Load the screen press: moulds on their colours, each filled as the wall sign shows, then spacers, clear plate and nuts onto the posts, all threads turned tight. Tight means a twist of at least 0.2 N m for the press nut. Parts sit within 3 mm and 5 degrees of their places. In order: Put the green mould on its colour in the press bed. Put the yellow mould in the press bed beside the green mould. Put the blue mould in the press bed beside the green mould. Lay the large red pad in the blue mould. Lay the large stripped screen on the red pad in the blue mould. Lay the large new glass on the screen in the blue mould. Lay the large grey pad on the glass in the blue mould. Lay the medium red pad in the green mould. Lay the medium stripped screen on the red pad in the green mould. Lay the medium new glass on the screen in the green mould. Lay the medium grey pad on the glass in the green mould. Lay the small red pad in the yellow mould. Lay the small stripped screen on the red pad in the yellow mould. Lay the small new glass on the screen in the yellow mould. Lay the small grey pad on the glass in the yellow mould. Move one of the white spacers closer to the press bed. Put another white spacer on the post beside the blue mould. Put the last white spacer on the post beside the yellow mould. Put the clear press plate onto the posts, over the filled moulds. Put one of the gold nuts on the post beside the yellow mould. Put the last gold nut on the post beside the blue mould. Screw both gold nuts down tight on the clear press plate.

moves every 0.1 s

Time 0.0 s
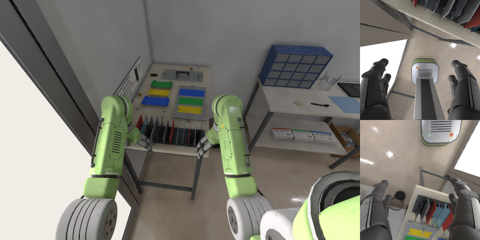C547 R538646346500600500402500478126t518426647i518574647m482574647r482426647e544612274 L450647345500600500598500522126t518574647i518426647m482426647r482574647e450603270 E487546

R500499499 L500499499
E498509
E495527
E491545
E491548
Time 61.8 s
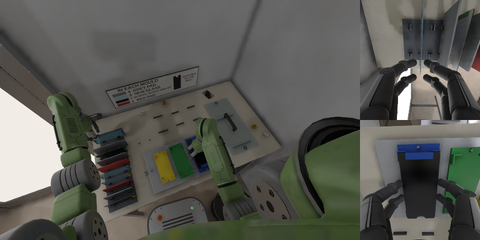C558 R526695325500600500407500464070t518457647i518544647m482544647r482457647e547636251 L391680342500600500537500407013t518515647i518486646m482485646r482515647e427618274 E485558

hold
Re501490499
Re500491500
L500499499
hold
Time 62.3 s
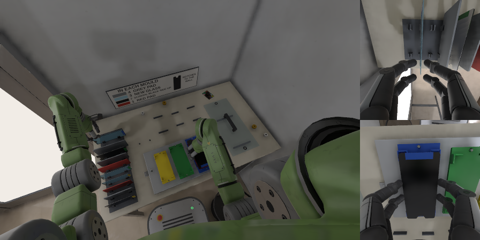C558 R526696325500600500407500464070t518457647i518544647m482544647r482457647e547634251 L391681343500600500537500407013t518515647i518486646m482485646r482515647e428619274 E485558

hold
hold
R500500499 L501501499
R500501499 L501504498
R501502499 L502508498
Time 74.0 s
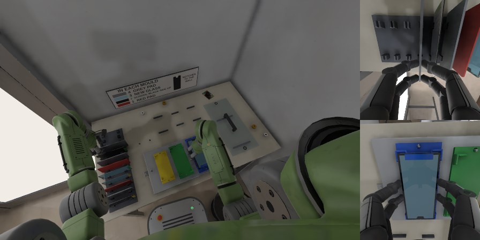C558 R526699326500600500407500464070t518456647i518543646m482543647r482456647e547636251 L397688327500600500536500407000t518508645i518492644m482492644r482508644e435625260 E485558

Lt500489494i500516492m500516492r500483491
Lt500493497i500512495m500512495r500488495
Rt500502500i500497501m500496500r500503500 Lt500490495i500515492m500515492r500484492
Rt500501500i500499500m500499500r500501500 Lt500481489i500528483m500528483r500472483
Rt500499500i500501500m500501500r500499500 Lt500476484i500534476m500534476r500466475
Rt500498500m500501500r500499500 Lr500466475
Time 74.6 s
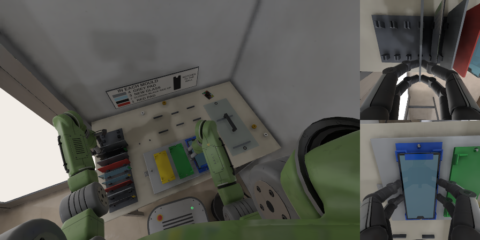C558 R526699326500600500407500464072t518455647i518544647m482544647r482455647e547636251 L397688327500600500536500407000t518507644i518493643m482493643r482507643e435625260 E485558

Rt500498500i500502500m500502500r500498500 Lt500476485
Rt500497500i500503500m500503500r500497500 Lr500466476
Rt500497500i500504500m500504500r500496500
Rt500497500m500504500r500497500
Ri500502500
hold
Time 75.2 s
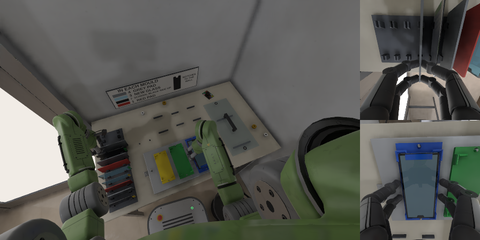C558 R526699326500600500407500464081t518451647i518548647m482549647r482451647e547636251 L397688327500600500536500407000t518507644i518493643m482493643r482507643e435625259 E485558

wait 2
R500496499500499501500 L500497499
R499491500501498500500 L500493499
R495484501506495499500 L500482499
R489477503512490498500i500501500 L502472499
R481474505519483496500 L506463502499501500500
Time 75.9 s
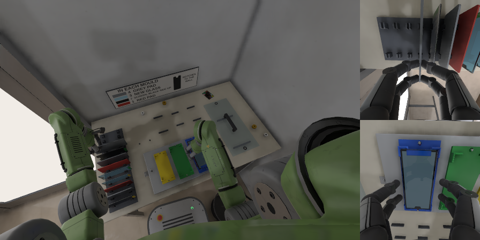C558 R524693326501600509410505456081t518451647i518548647m482549647r482451647e549635248 L397681326500600500536500407000t518507644i518493643m482493643r482507643e435623259 E485558

R474474507524477493500 L513459505497503500500
R467476509526475490500 L526463513495507500500
R462477510527476488500 L540474520493509500500
R458479509527477486500 L549484525491510500500
R456481507527478484500e508503508 L554491525491511499500e513480529
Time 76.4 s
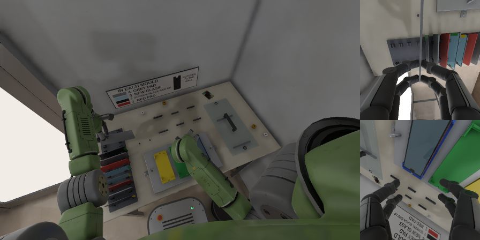C558 R506680333506584554440547435082t518451647i518549647m482549647r482451647e558635247 L412666334499600490525491403000t518507644i518493643m482493643r482507643e438614269 E485558

R453482505527479481500 L557495524491512498500e515481530
R452483502526481479500 L557497521491511498500e517483532
R452485498525484478500 L558498518491511498500e519485532
R456487497524487479500 L558498515491511497500e521485531
R466489496519491484500 L557498510492510497500e522485527
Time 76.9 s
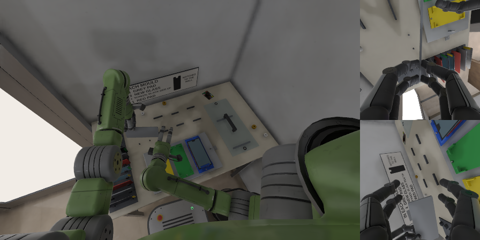C558 R481671335509547588486588455082t518451647i518549647m482549647r482451647e549638257 L443665345497596473504473404000t518507644i518493643m482493643r482507643e448605284 E485558

R479493497512494489500 L553497504493509497500
R490496498 L541496499494507497500
L527497496496505498500
R500499499500500500500 L512498497
L503499498
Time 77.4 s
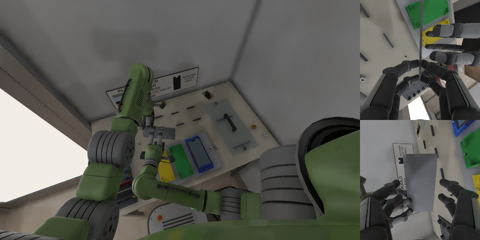C558 R475668334508536593497593464082t518451647i518549647m482549647r482451647e544639258 L461664345496593464492464407000t518507644i518493643m482493643r482507643e455600291 E485558

hold
hold
hold
hold
B499501501
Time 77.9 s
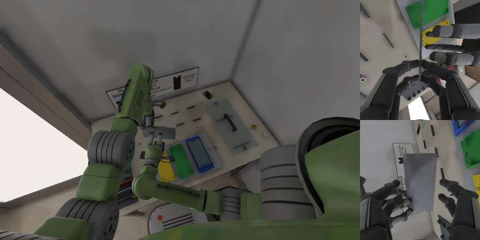C558 R475668334508536593497593464082t518451647i518549647m482549647r482451647e545639258 L461664345497593464492464407000t518507644i518493643m482493643r482507643e456600291 E485558

B492506508
B479514521
B468521533
B463524537
B468521532
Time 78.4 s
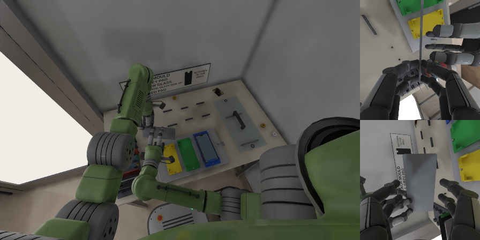C558 R475668332508536593497593464082t518451647i518549647m482549647r482451647e544639257 L461664344497593464492464407000t518507644i518493643m482493643r482507643e455600288 E485558

B480514519
R504502505
hold
hold
hold
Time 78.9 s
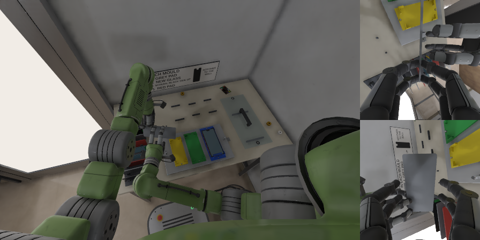C558 R475669334508536593497593464082t518451647i518549647m482549647r482451647e544639258 L462664345497593464492464407000t518507644i518493643m482493643r482507643e455600291 E485558

hold
hold
hold
hold
hold
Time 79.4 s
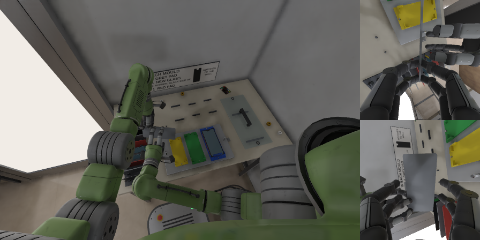C558 R475668335508536593497593464082t518451647i518549647m482549647r482451647e546639260 L462663346497594465492465407000t518507644i518493643m482493643r482507643e456600292 E485558

hold
R502501502
R501500501
R500501502501500500500
R500503505
